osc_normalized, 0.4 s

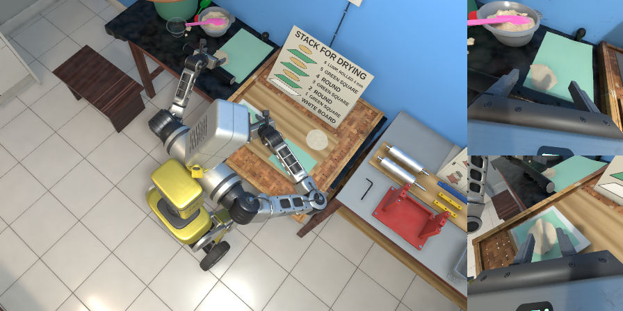R 400 75 107, 24 79 -56, 96 -28 2, 44. L 524 464 88, 80 22 -57, 26 -97 0, 100. Base. Camera -215 -386 1471, 29 26 -92, 73 -68 4

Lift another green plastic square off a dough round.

[-0.018, -0.057, 0.040, 0.000, 0.000, 0.000, 0.20, 0.000, 0.000, 0.000, 0.000, 0.000, 0.000, -0.82, 0.000, 0.000, 0.000]
